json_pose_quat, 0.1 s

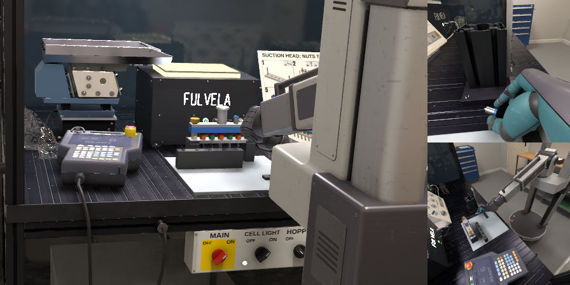R 717 -104 16, 59 -24 -77, -37 -93 1, 3, tips 15 32 122, 16 63 122, 6 36 87, -9 31 78, -18 33 71. Base. Camera -930 640 509, 93 -29 -23, -28 -96 6
{"arm": {"position": [0.717, -0.104, 0.016], "rotation": [0.067, 0.924, -0.176, 0.332], "gripper": 0.003, "thumb": [0.015, 0.032, 0.122], "index": [0.016, 0.063, 0.122], "middle": [0.006, 0.036, 0.087], "ring": [-0.009, 0.031, 0.078], "little": [-0.018, 0.033, 0.071]}, "base": [0.000, 0.000, 0.000]}

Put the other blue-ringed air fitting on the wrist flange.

{"arm": {"position": [0.718, -0.104, 0.014], "gripper": 0.002, "little": [-0.018, 0.032, 0.071]}}
